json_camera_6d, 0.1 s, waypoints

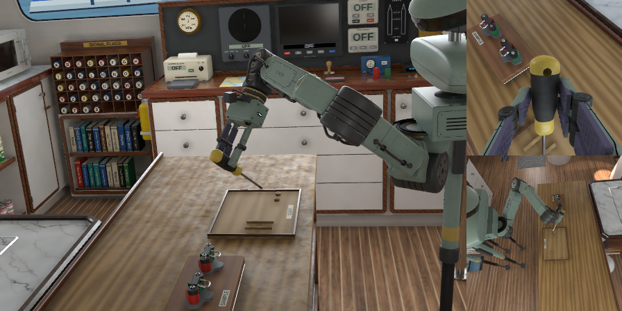R -13 5 1481, -39 91 -15, -69 -18 70, 33. Base. Camera 685, -7 -95 -31
{"arm": {"position": [-0.013, 0.005, 1.481], "rotation": [-0.611, -0.375, -0.697, -0.691, -0.176, 0.701], "gripper": 0.033}, "base": [0.000, 0.000, 0.000]}

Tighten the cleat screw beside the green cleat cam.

{"arm": {"position": [-0.042, -0.006, 1.455], "rotation": [-0.604, -0.638, -0.478, -0.415, -0.260, 0.872], "gripper": 0.000}, "base": [0.000, 0.000, 0.000]}
